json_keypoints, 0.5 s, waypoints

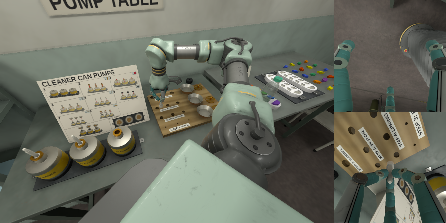R 410 -410 135, 0 -1 -100, 0 100 -1, 8, tips 0 -13 146, 11 6 146, -9 5 146. L 301 383 188, 0 0 -100, 33 -95 0, 142, tips 0 82 147, 71 -41 147, -71 -41 147. Base. Head -50 48. Camera 75 -61 567, 43 -52 -74, -77 -64 0
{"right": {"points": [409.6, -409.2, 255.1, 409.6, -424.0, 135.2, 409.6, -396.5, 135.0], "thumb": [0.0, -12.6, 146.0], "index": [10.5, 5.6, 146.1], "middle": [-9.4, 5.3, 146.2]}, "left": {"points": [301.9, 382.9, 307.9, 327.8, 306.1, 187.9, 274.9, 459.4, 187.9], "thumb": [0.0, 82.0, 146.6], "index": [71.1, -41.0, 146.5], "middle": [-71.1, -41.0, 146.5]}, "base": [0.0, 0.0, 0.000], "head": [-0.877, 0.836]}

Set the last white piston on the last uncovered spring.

{"right": {"points": [424.4, -201.1, 318.0, 424.4, -210.7, 198.0, 424.4, -190.7, 198.0], "thumb": [0.0, -4.9, 142.5], "index": [0.2, 0.2, 140.7], "middle": [0.7, -1.0, 140.0]}, "left": {"points": [301.9, 383.7, 308.0, 327.8, 306.8, 188.0, 275.0, 460.1, 187.9]}}
